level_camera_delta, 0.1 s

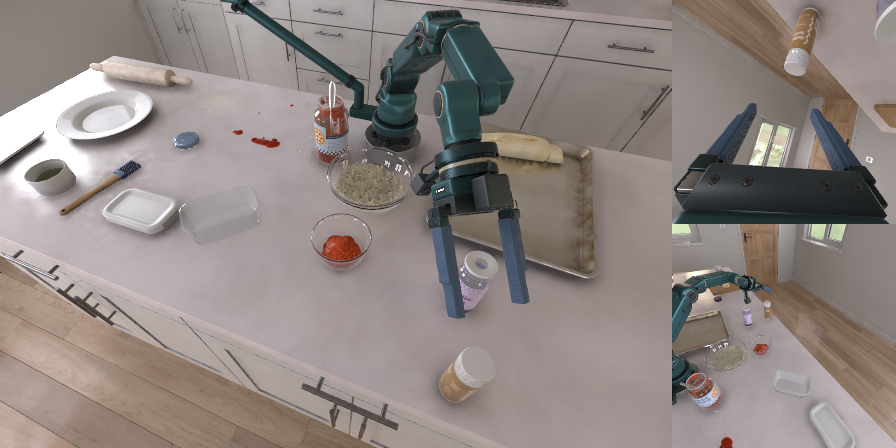R 166 338 167, 12 57 -82, 94 21 28, 80. Camera 558, -1 77 64, 100 2 0

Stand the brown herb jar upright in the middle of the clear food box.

R506533471498509486500
